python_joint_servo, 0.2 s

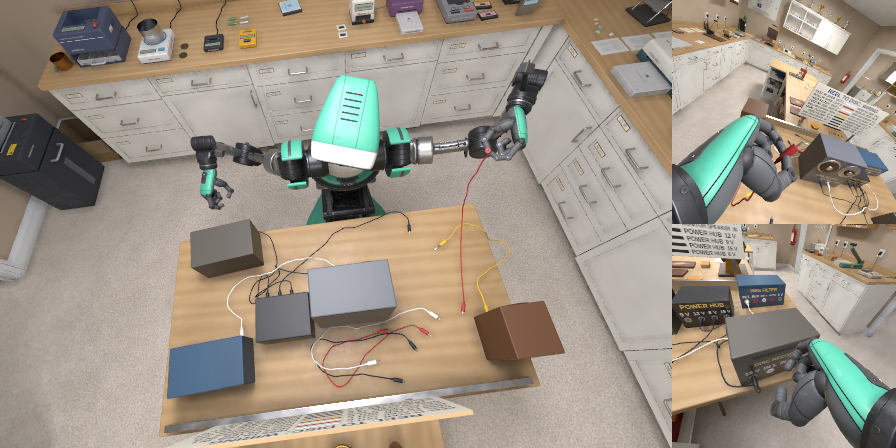R joints 144 136 -60 128 108 -101 40, 251 -462 155, 28 40 -87, 82 -58 0, 14, tips 17 27 106, 18 67 108, 6 43 74, -10 40 66, -21 39 60. L joints 152 74 -52 87 109 -102 75, 386 345 451, 29 -81 -51, -94 -35 2, 1, tips 21 -35 106, 19 -56 108, 7 -46 62, -10 -44 56, -22 -42 51. Torso joints 100. Base. Camera 845 -70 1110, -43 0 -90, 11 99 -5
right.servo_j([2.516, 2.378, -1.056, 2.241, 1.891, -1.771, 0.701])
right.gripper.move(0.014)
right.move_thumb(0.017, 0.027, 0.106)
right.move_index(0.018, 0.067, 0.108)
right.move_middle(0.006, 0.043, 0.074)
right.move_ring(-0.010, 0.040, 0.066)
right.move_little(-0.021, 0.039, 0.060)
left.servo_j([2.645, 1.297, -0.914, 1.514, 1.908, -1.779, 1.304])
left.gripper.move(0.001)
left.move_thumb(0.021, -0.035, 0.106)
left.move_index(0.019, -0.056, 0.108)
left.move_middle(0.007, -0.046, 0.062)
left.move_ring(-0.010, -0.044, 0.056)
left.move_little(-0.022, -0.042, 0.051)
torso.move(0.100)
base.move(0.000, 0.000, 0.000)

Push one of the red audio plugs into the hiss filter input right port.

right.servo_j([2.516, 2.378, -1.055, 2.240, 1.892, -1.772, 0.701])
right.move_thumb(0.017, 0.026, 0.106)
right.move_index(0.017, 0.068, 0.108)
right.move_middle(0.007, 0.043, 0.073)
right.move_little(-0.021, 0.039, 0.059)
left.servo_j([2.614, 1.318, -0.894, 1.684, 1.938, -1.716, 1.443])
left.gripper.move(0.000)
left.move_thumb(0.021, -0.050, 0.097)
left.move_index(0.022, -0.041, 0.098)
left.move_ring(-0.010, -0.044, 0.055)
left.move_little(-0.022, -0.043, 0.050)
